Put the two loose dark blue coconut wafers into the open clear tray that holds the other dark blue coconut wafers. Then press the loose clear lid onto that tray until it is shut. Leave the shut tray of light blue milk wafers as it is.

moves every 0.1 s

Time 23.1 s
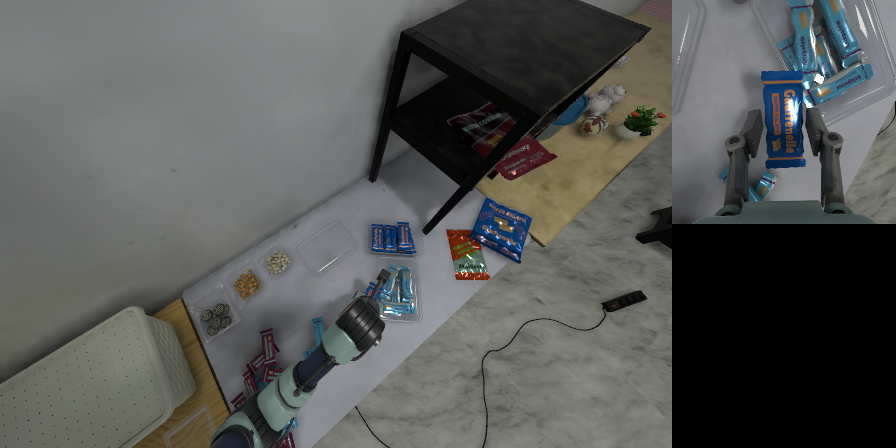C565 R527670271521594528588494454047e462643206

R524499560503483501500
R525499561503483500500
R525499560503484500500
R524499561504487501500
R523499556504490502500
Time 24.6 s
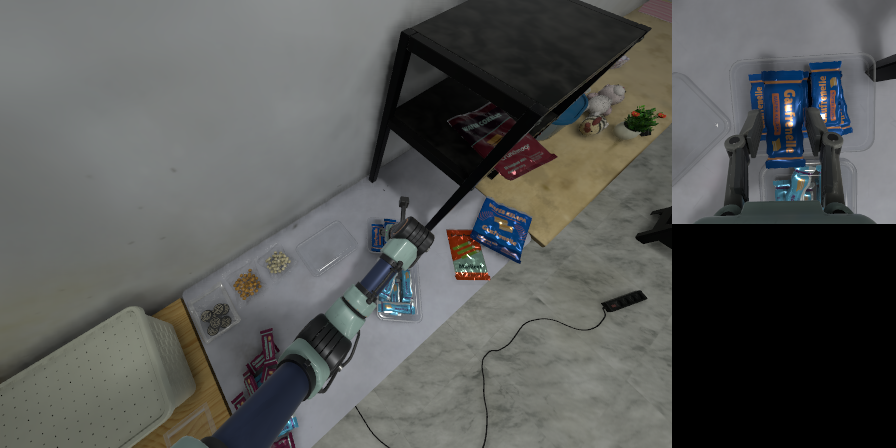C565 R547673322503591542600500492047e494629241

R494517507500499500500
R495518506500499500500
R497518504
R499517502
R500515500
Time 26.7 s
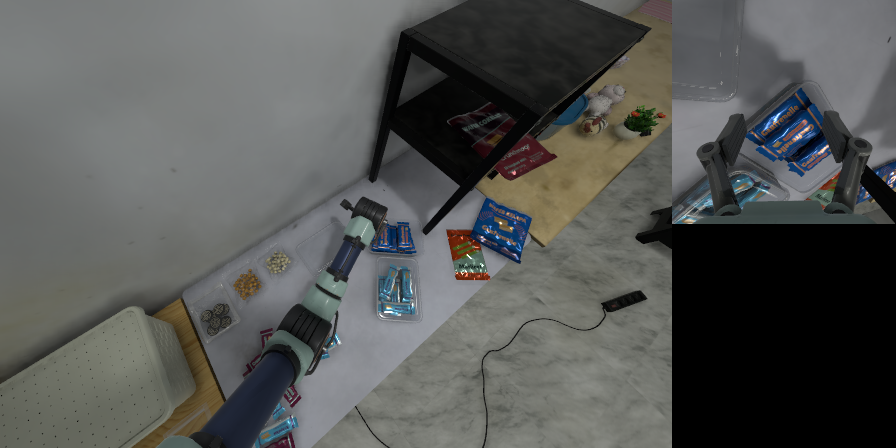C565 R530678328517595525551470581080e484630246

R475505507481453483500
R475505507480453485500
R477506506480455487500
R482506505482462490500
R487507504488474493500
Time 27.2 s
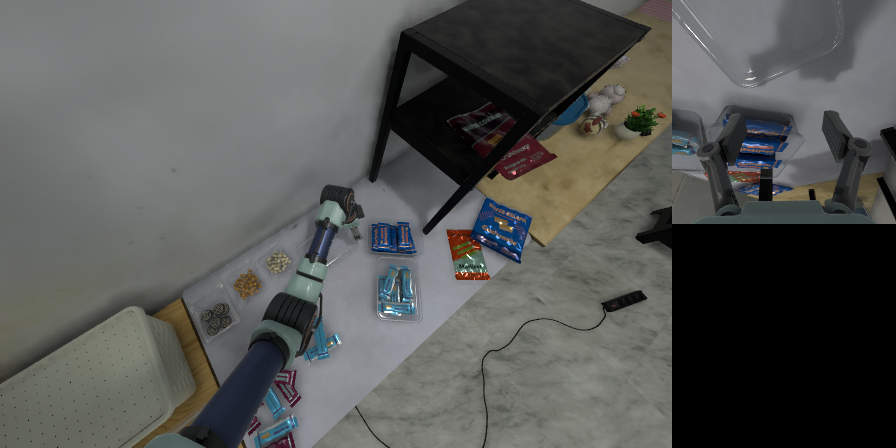C565 R517681331528595509469500595080e477627253

R492508502494487497500
R496505500497495499500
hold
hold
R500500500501500500500
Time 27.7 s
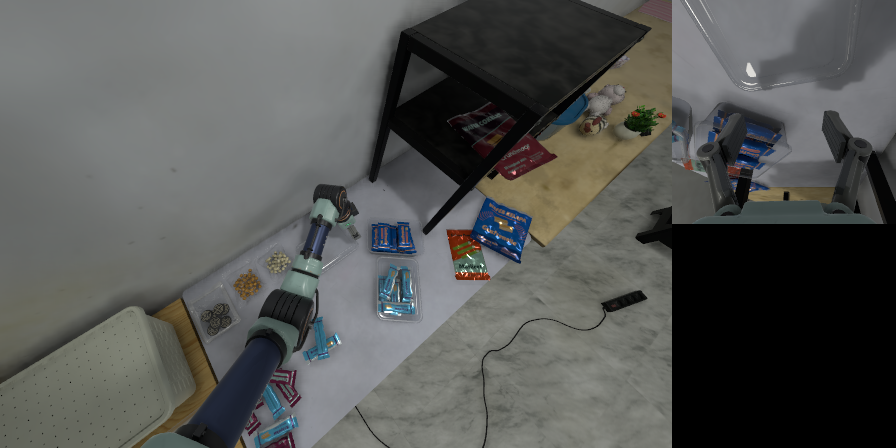C565 R515683332530595507458507591080e476627254

hold
hold
R502508501
R503515502
R502520502
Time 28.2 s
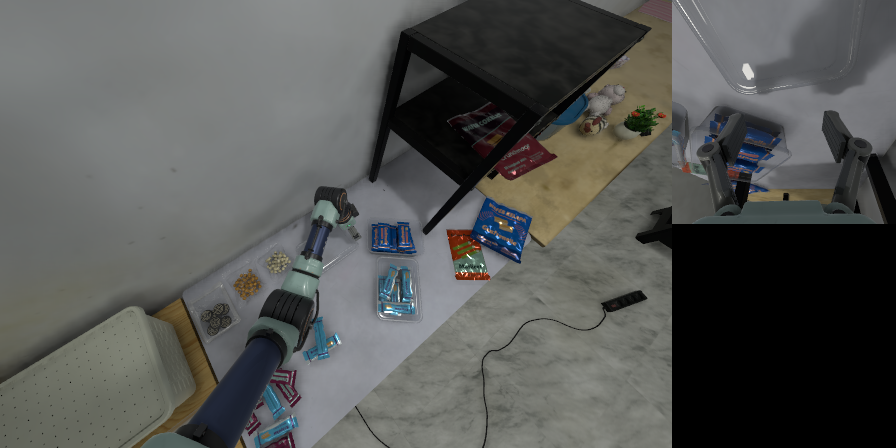C565 R516686332530595508458506591080e476627254

R501522502500500500500
R500520500
R499514499
R498510498
R497507498
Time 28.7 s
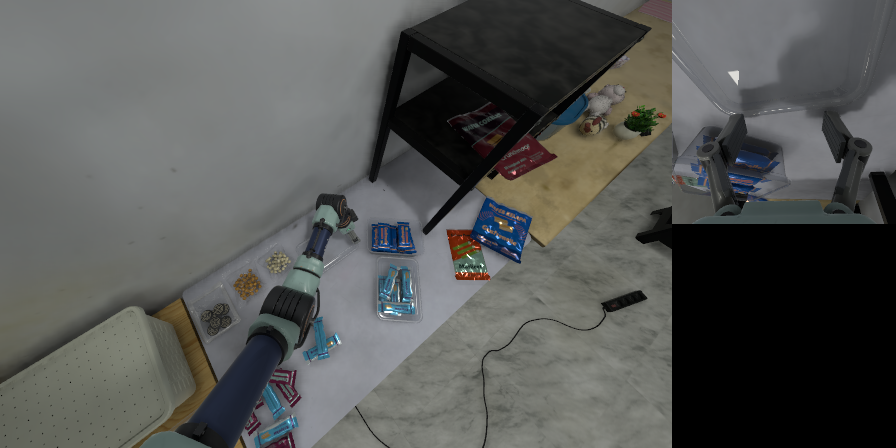C565 R516695332531595508458506591080e477626256

hold
R498502499
hold
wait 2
R499502498
R498502498500497501500
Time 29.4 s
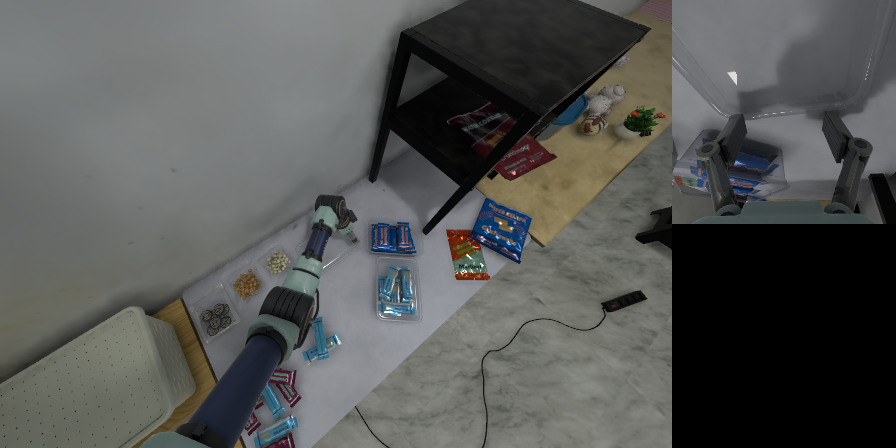C565 R515695332531595508458507590080e476626255

R496503497500493501500
R495503495500488500500
R494503494500484500500
R493503493500481501500
R493503492500481501500
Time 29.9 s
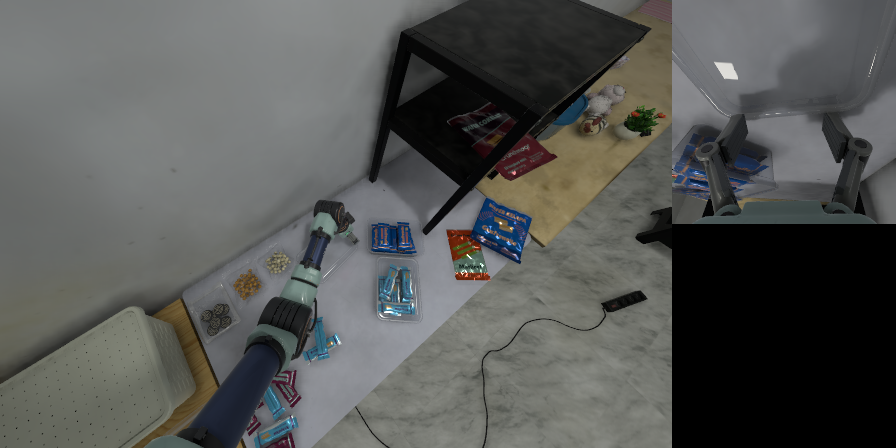C565 R513695330528595514438506579080e475630249

R493502492500481500500
R494502492500481500500
R495503492500481501500
R495502492500480501500
R496502491500480500500
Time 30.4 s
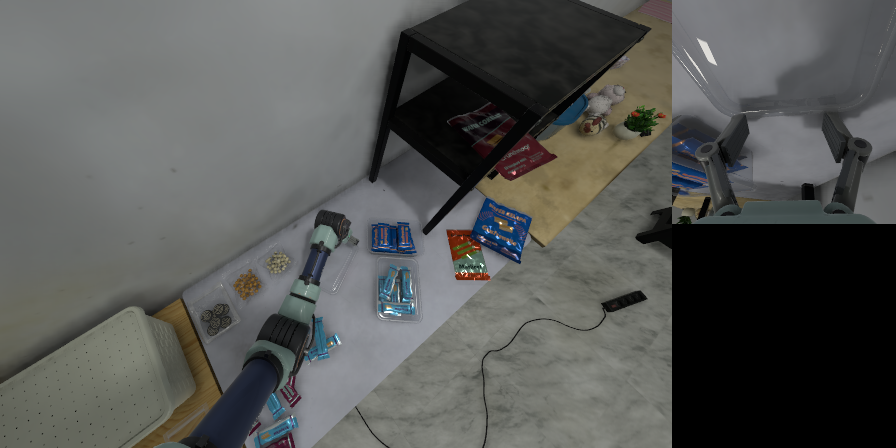C565 R510696327521595523415506553079e473635241

R496503491500481500500
R497502491500481501500
R497502491500481501500
R498502491500481501500
R499502492500482500500
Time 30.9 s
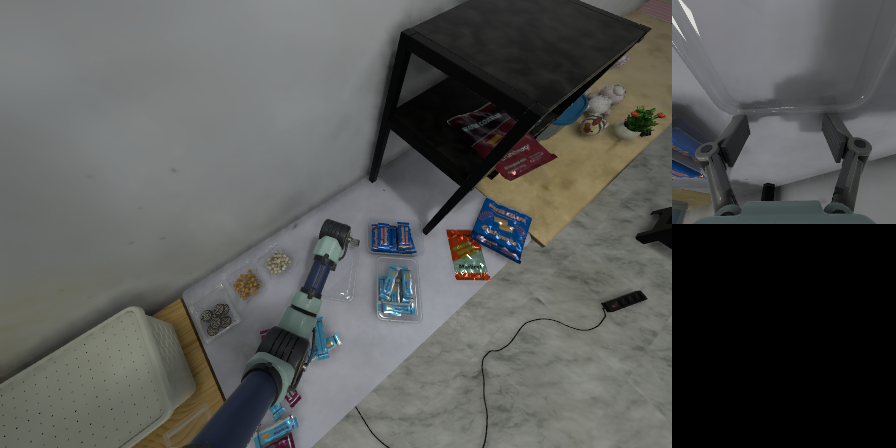C565 R508696323512595529402506521079e473637235

R499503493500485500500
R499502495500490501500
R500502497500495501500
R500502498
hold
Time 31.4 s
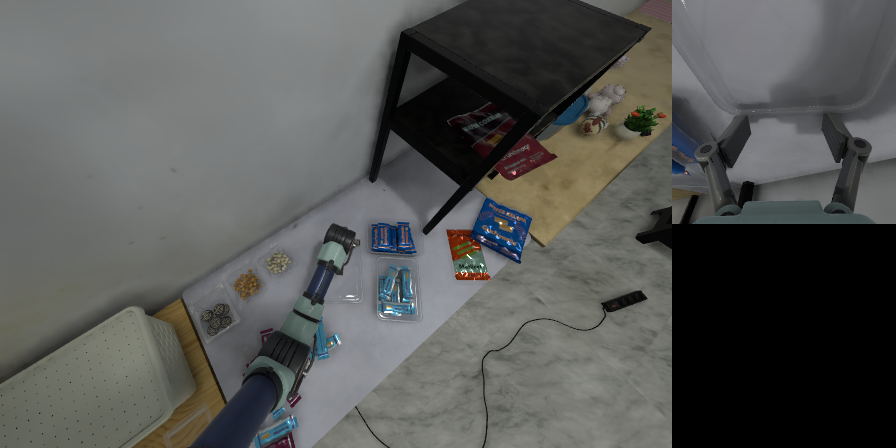C565 R508696321508595531400506506079e473638233

hold
R499496499
R497492500498498501490
R492492505494495504476
R488495509490493506500
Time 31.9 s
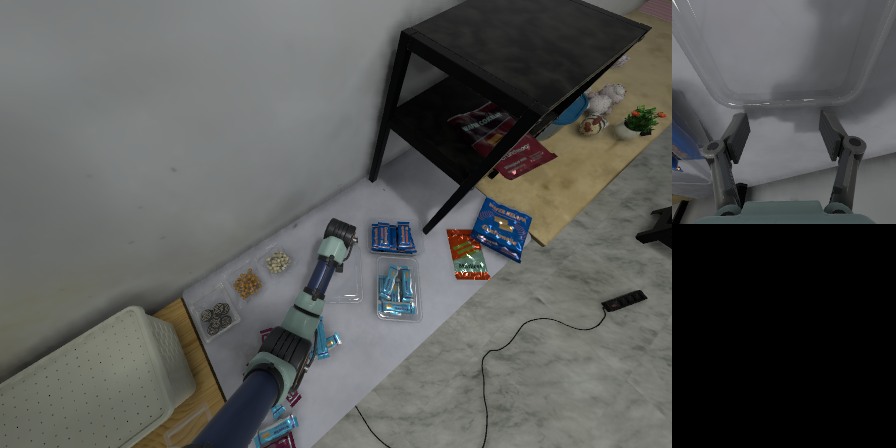C565 R506693322503597525400503501069e474637235

R491501506492495505500
R495507497497497502500
R496507485499496501500
R494503479500494500500
R493501475500492500500
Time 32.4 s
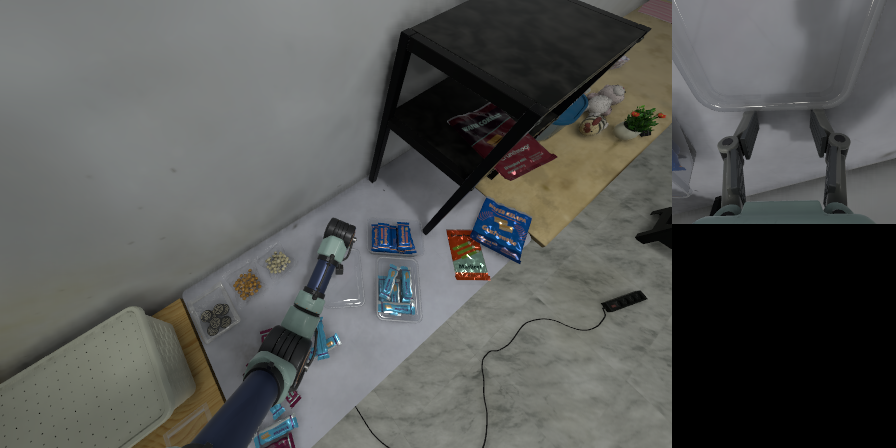C565 R502695317498598520400500491056e474637236

R492501473500490500500
R492500472500489500500
R493500471500489500500
R493501470500489500500
R494501470499488500500
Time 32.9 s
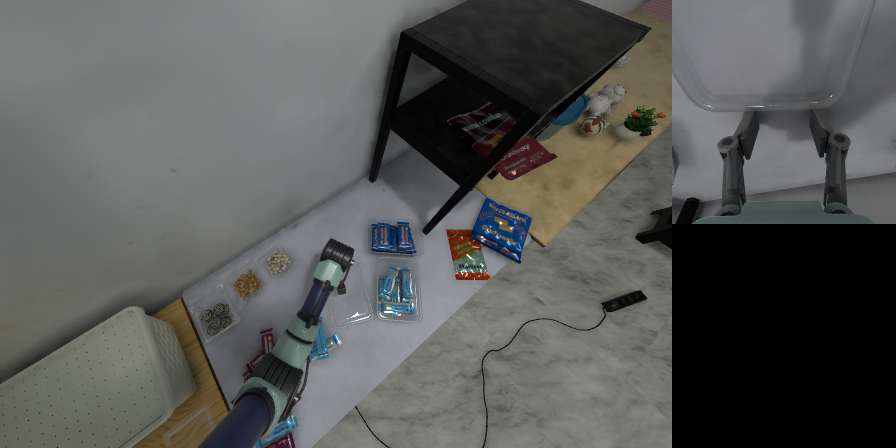C565 R499695301494598520404500472056e469641222

R495501471499487500500
R497500471500487500500
R500500470500489500500
R503501470499490500500
R507501472
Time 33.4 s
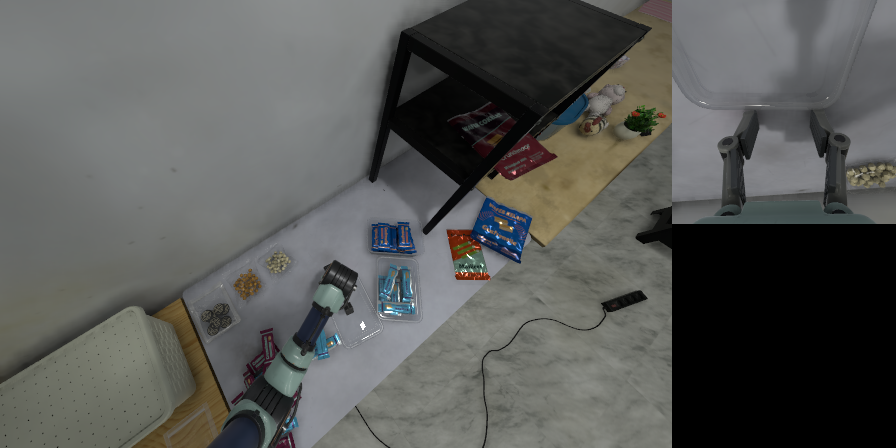C565 R499695286490598518412500452056e465643211

R511500473
R513500473
R514501473500500500500
R514501474
R514500474
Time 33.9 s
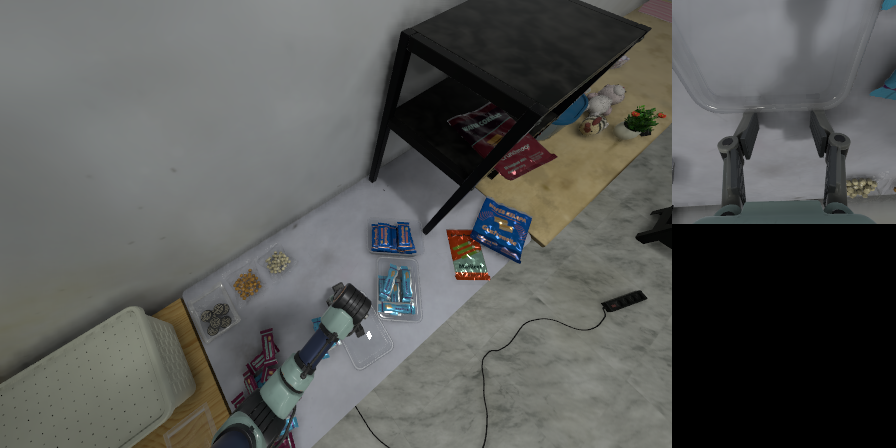C565 R506695272490598518412500452056e461643204

R515500474
R514501474499500500500
R514500473
R513500474
R512500475499498500500
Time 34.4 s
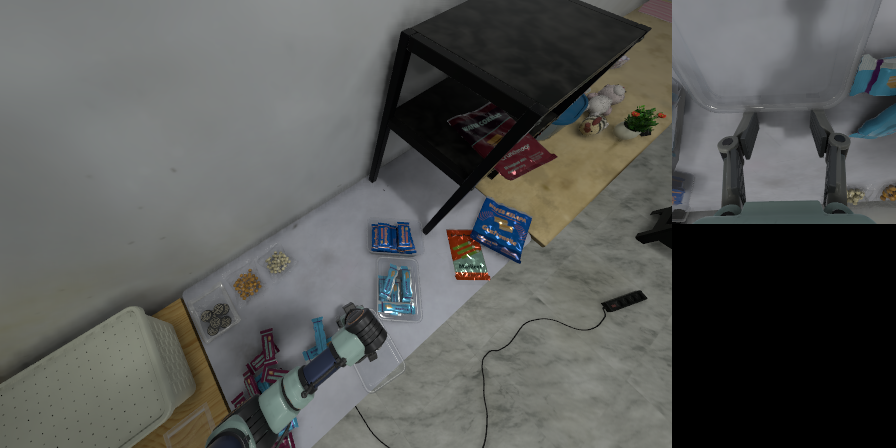C565 R513695258490598518412500452056e458643202

R509500477499496500500
R506500479500494499500
R502501481500492499500
R500501484499492500500
R501500487499493500500
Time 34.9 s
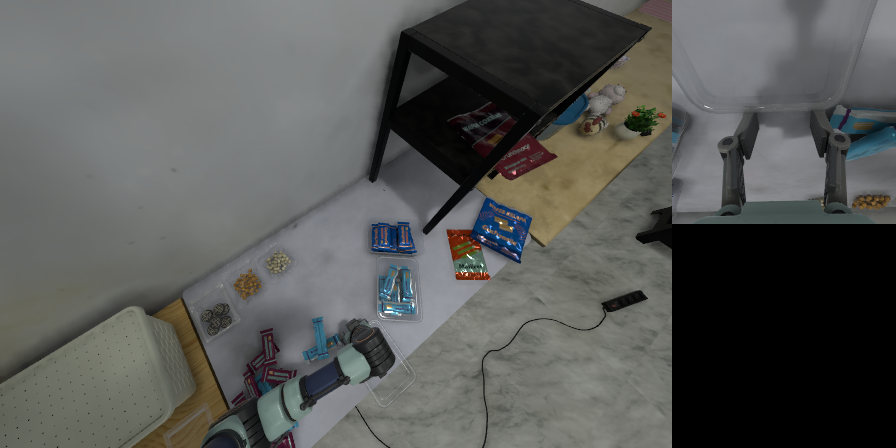C565 R515695248488598517419500441056e455643201

R501500488499494500500
R501500489500494500500
R501500491500495500500
R501500491500495500500
hold
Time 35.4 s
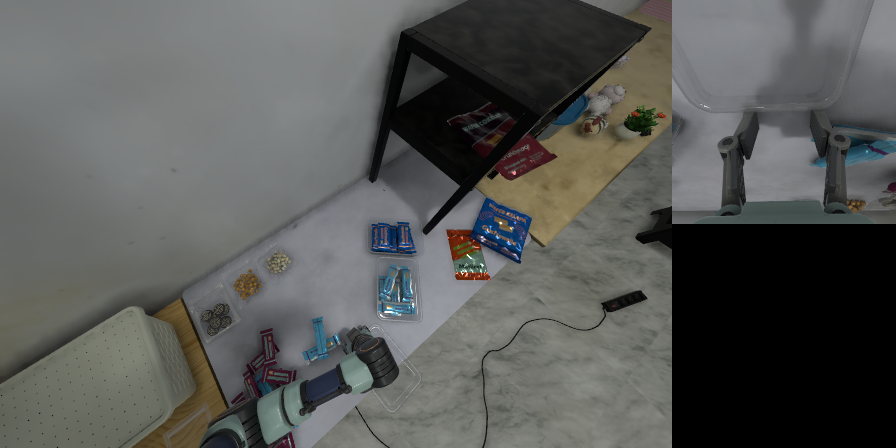C565 R516695242486598516425500434056e454643201

hold
R501500500
hold
R500498500
R499490500
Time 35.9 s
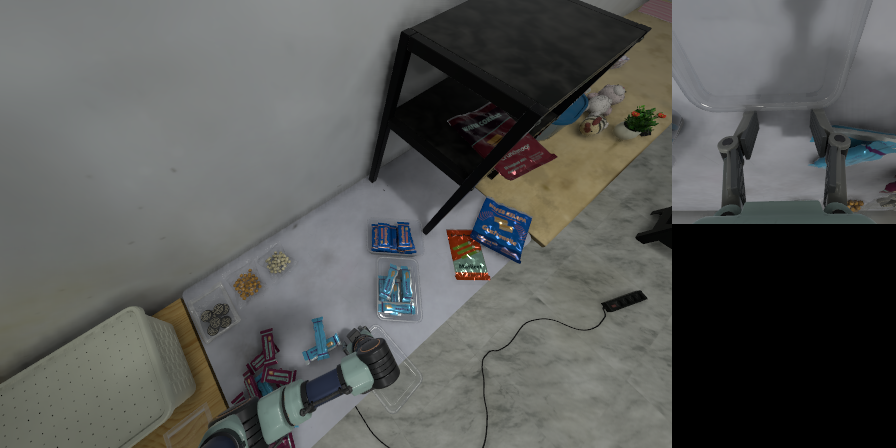C565 R516694242486598515425500434056e454643202

R499482500500502500480
R503479494504512500500
R507480486509523499500
R510484479512531499500
R512488477514536500500
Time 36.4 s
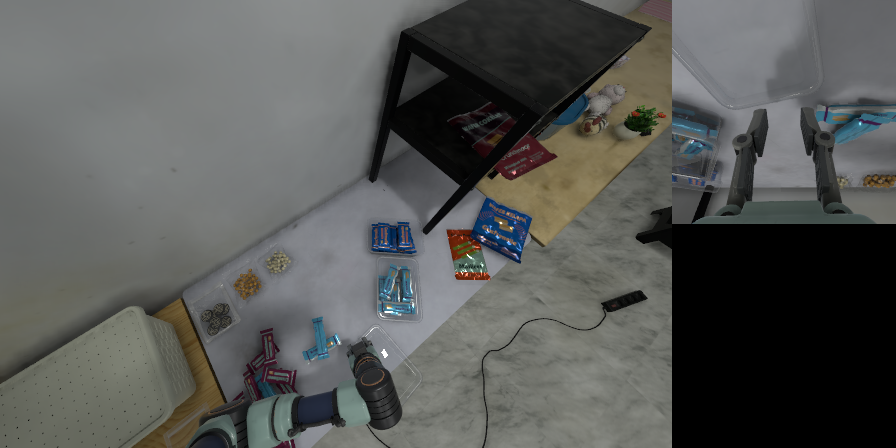C565 R519684236495595532407507464036e449642202

R514489475516537503500
R513489475518536506500
R514489475519535507500
R513489475519534508500
R513489475521533511500
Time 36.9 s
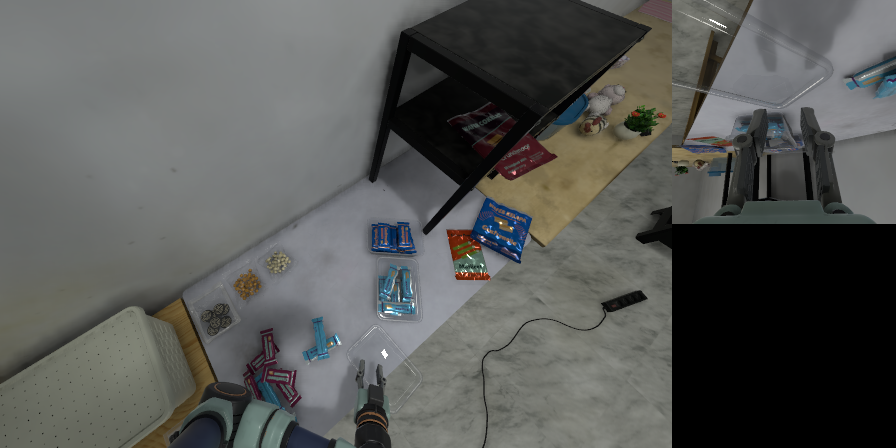C565 R526678222515579559404496529036e444642209

R513490475523531512500
R515491473524529514500
R513493474525526515500
R514495474526524517500
R513497473528522518500
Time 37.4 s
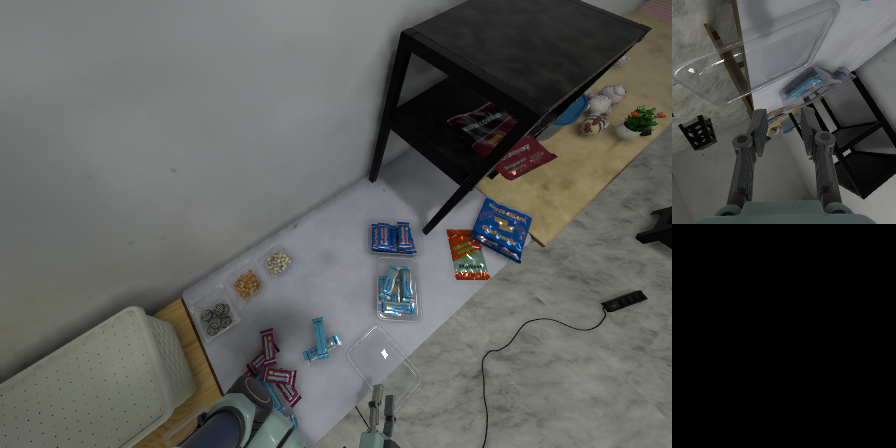C565 R533675208531552579436450558036e454643210

R515498471528521518500
R515499469528520518500
R514499471529516520500
R512498474532512521500
R512498476532510520500
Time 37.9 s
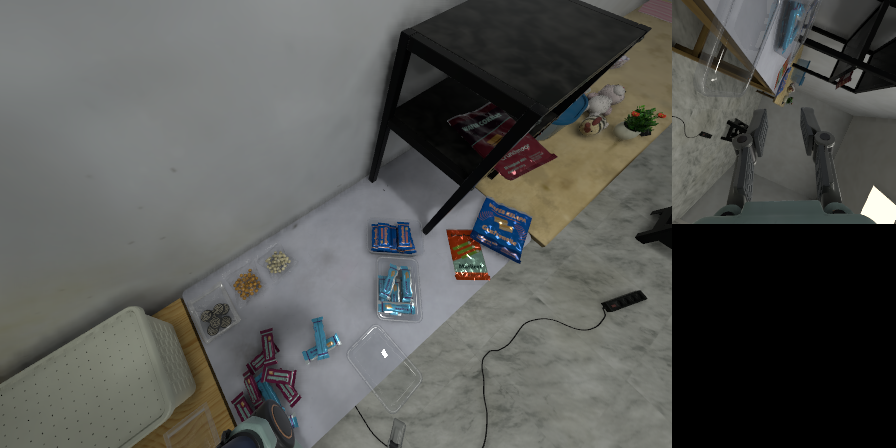C565 R540673193543518588478407530036e466643199

R511499478529509519500
R509499481523508515500
R506499487516505510500
R503500494508503506500
hold
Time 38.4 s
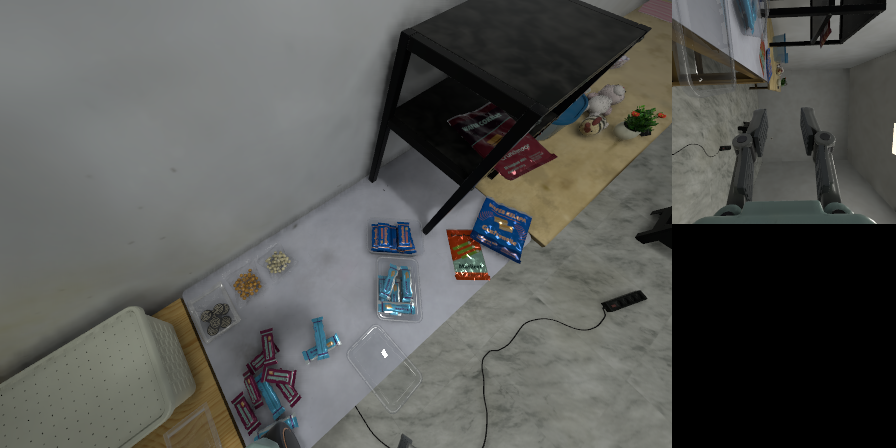C565 R544673186550500586500400500036e472642191

R500500500500500500500
hold
R500500500
hold
R500504501e499504501
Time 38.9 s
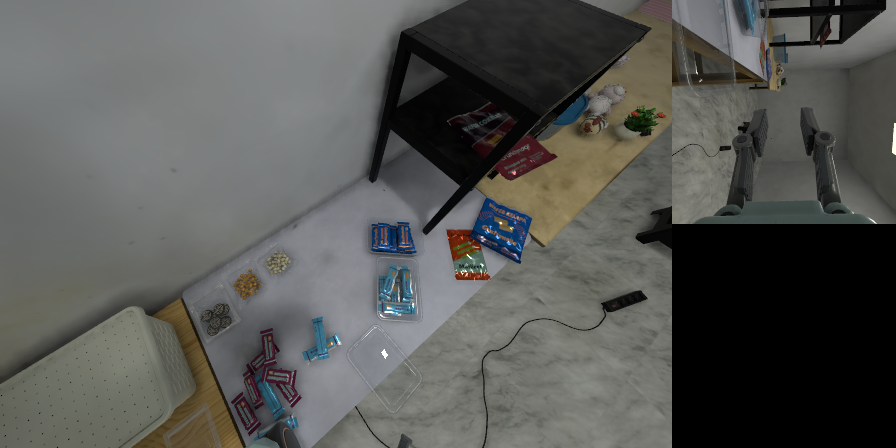C565 R544673186550500586500400500036e472642191

R500512500e500512501
R500519500e500519500
R500524500e501521499
R500527500e501521498
R500525500e501521499
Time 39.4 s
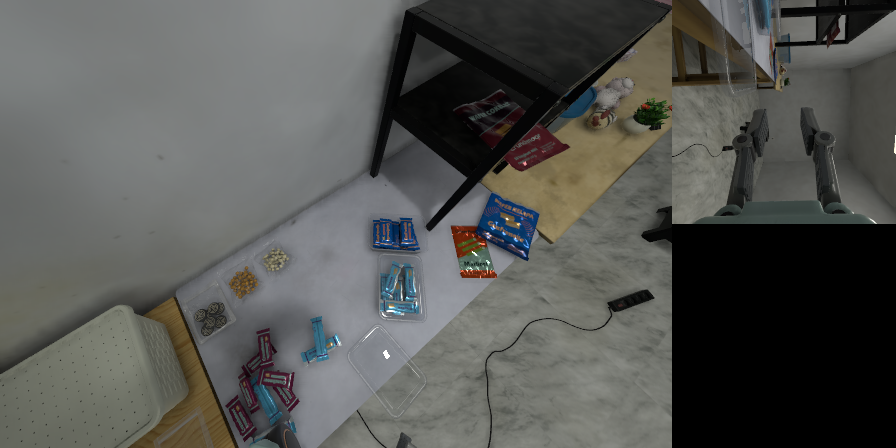C565 R544675186550500587500400500036e473642190

R500522500e500522500
R500521500e500522501
R500520500e500521500
R500521500e500521500
R500517499e499521501
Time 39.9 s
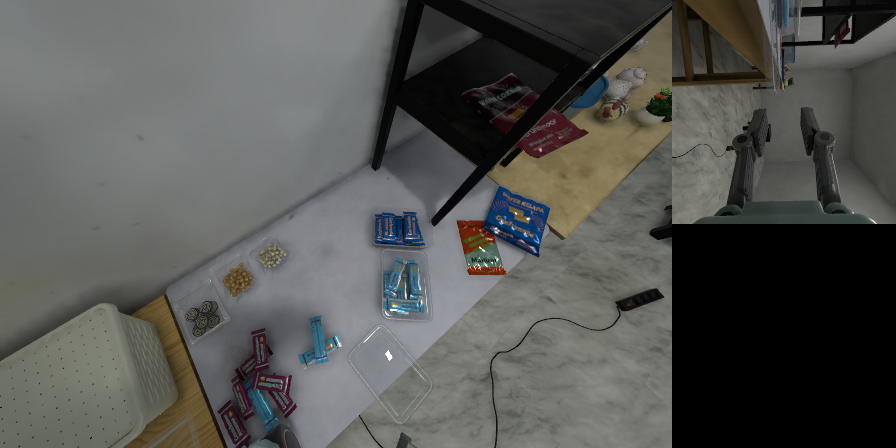C565 R544675186550500587500400500036e473640190

R500512500e498520503
hold
hold
hold
hold
hold
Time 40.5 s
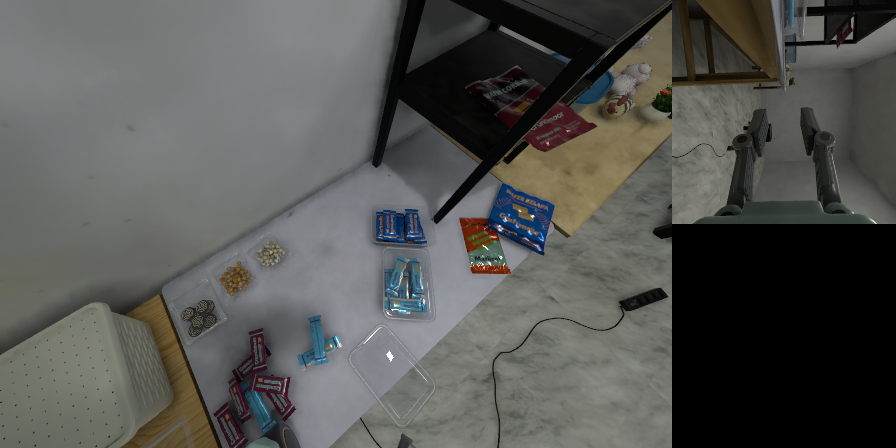C565 R544673186550500587500400500036e472642191

R497500505500500500492
R495500511
R492501516
R492501516500501500500
R493500514
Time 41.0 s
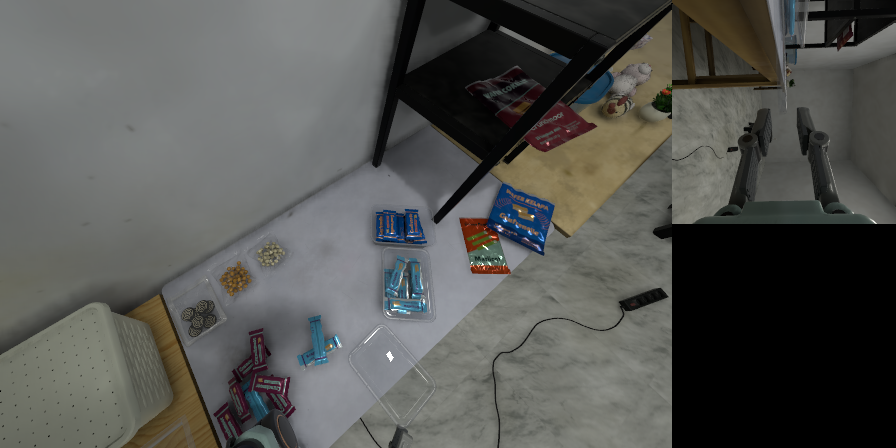C565 R541673192551500586500400500028e468643197

R494500512
R496500507
hold
hold
R500500500500500500480
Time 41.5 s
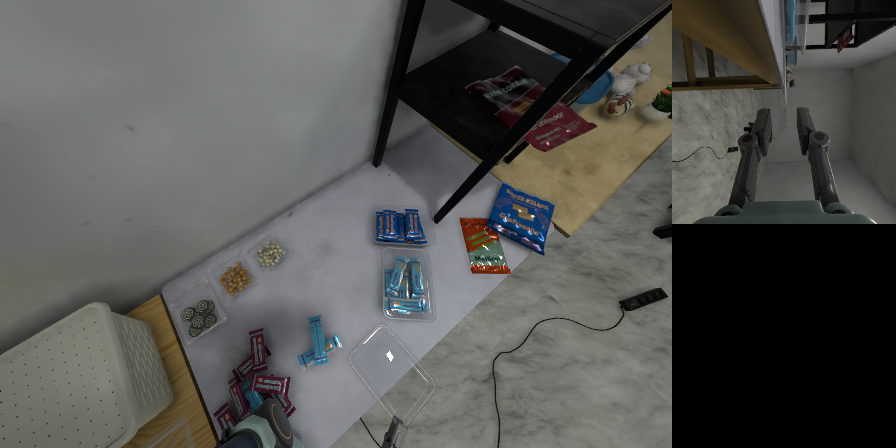C565 R539673195551500586500400500028e465643200

hold
hold
hold
hold
hold
R500501500500500500497
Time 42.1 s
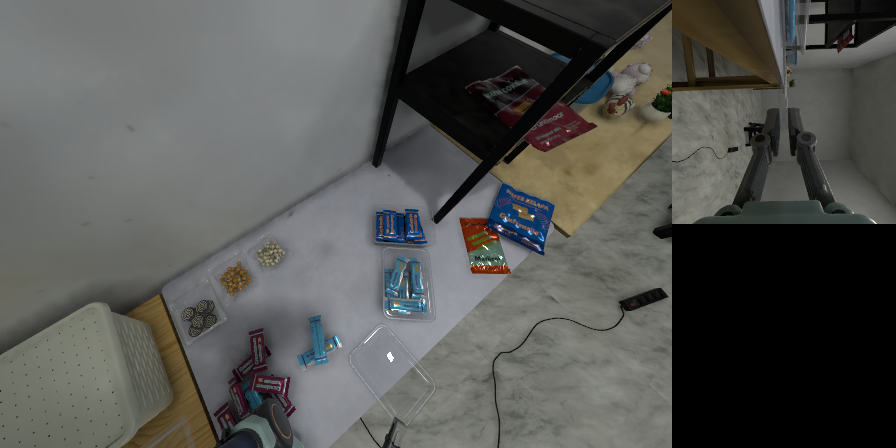C565 R539673195551500586500400500009e465643200

hold
R500500500
hold
hold
hold
hold
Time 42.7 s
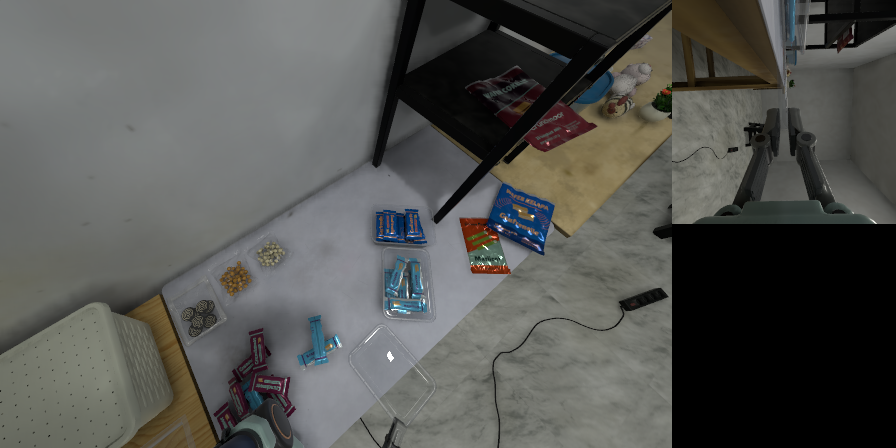C565 R539673195551500586500400500008e465643200

R501491495
R502480491
R502465491
R502454497500499500500
R503451510500497500500
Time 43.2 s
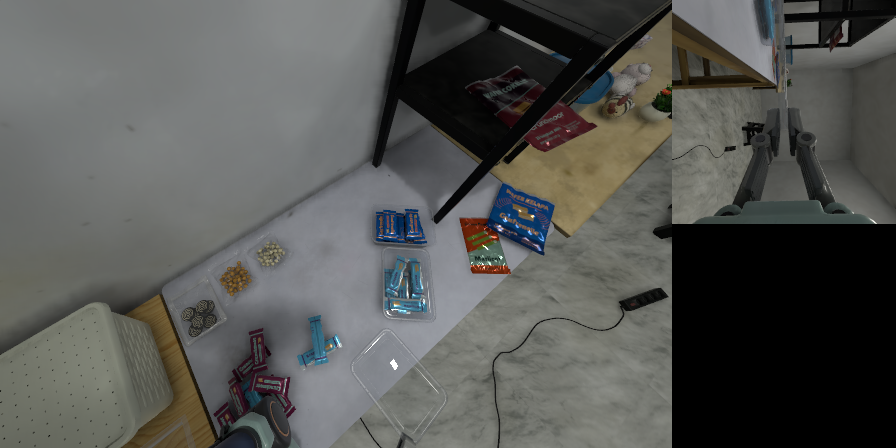C565 R540657193550501586501400501008e464643201

R506457523499495500500
R511473541499491500500
R515488555499487500500
R517495563498485499500
R516497562498486499500
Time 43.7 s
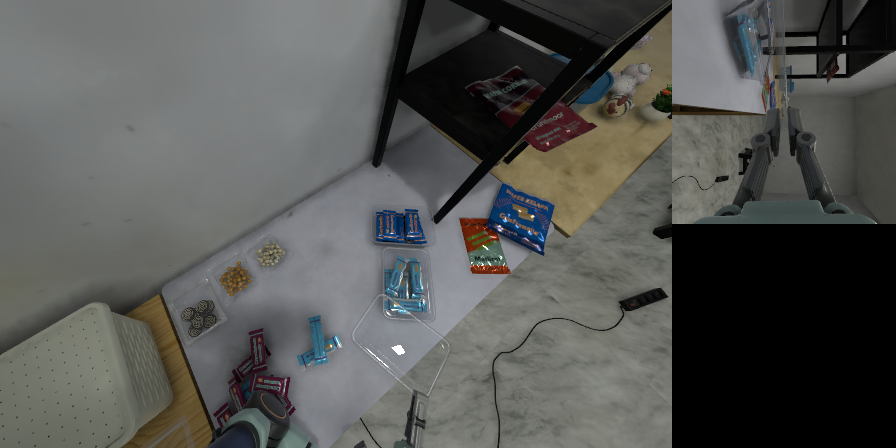C565 R547647218532505595500400505008e463643204

R516498561497486500500
R517498563497486500500
R517497562497486500500
R516497561497486500500
R517497562498486500500
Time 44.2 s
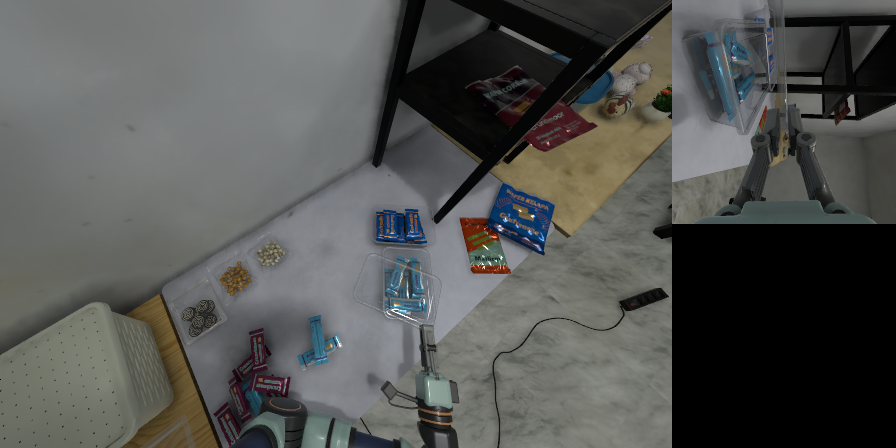C565 R556645250507510599498401510008e474643203

R517498562498487500500
R517497563497486500500
R517497562497486500500
R517497561497487500500
R516498557497488500500
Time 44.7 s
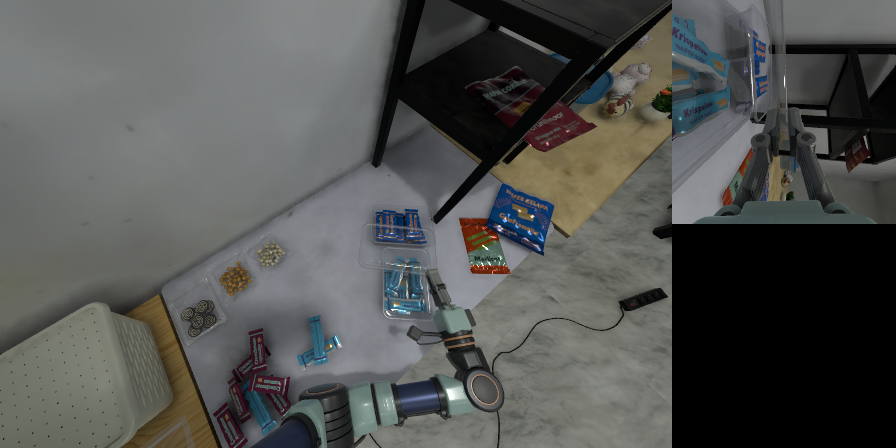C565 R564644283482514597495401513008e497636210

R515500548498491500500
R515501538
R515503532499499500500
R515504531
R515503527
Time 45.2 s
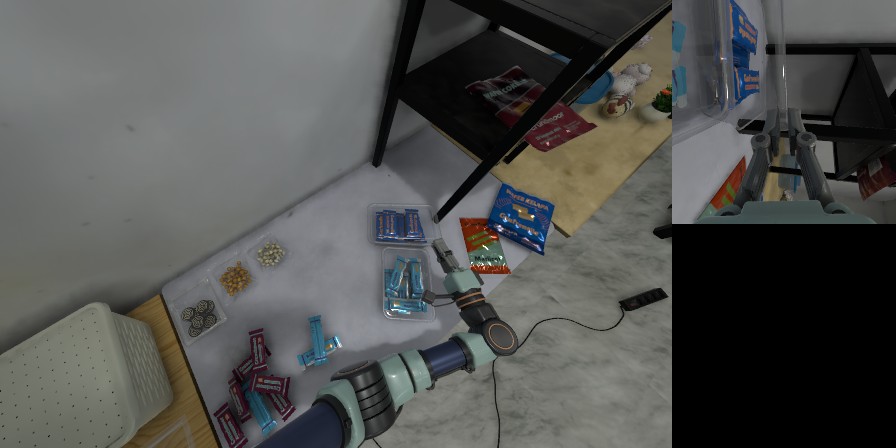C565 R572644302475515596494401514008e514625221

R512504521
R506503512
R503501505
hold
hold
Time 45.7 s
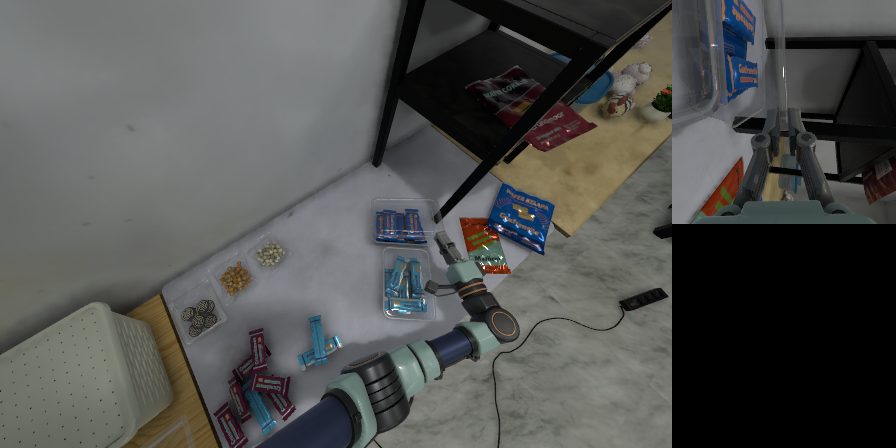C565 R575645306476515596494401514008e518620225

R500505500
R500510500501500501500
R500512500
R501512500502500501500
R501512499
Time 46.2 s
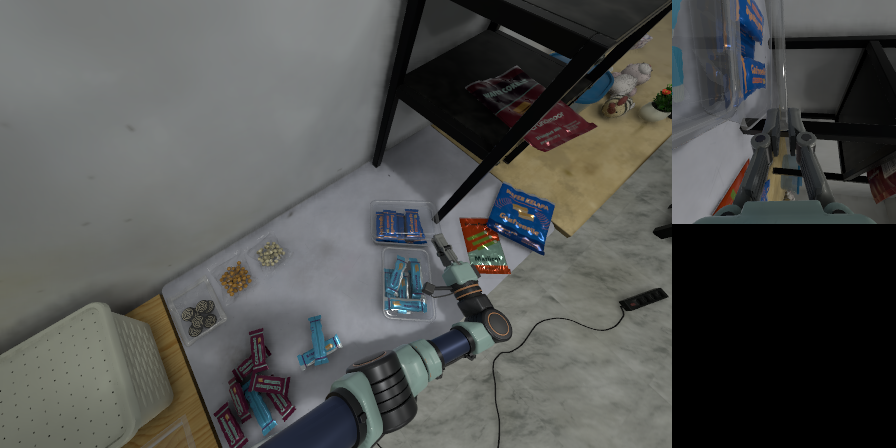C565 R575650306475512596496401512008e521617226

R502510499501500501500
R502507498
R502503497500500500510
hold
R501501499
